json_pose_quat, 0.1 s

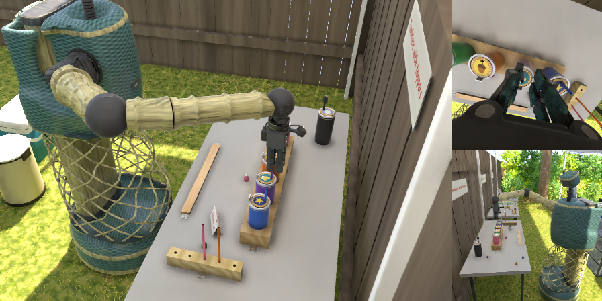R 852 -260 233, 2 1 -100, 7 -100 -1, 23. Base. Camera 1066 -1313 1147, -27 73 -63, 94 34 -1
{"arm": {"position": [0.852, -0.260, 0.233], "rotation": [0.003, -0.999, -0.033, -0.008], "gripper": 0.023}, "base": [0.000, 0.000, 0.000]}

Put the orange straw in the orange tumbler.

{"arm": {"position": [0.844, -0.290, 0.253], "rotation": [0.002, -1.000, -0.017, -0.005]}}
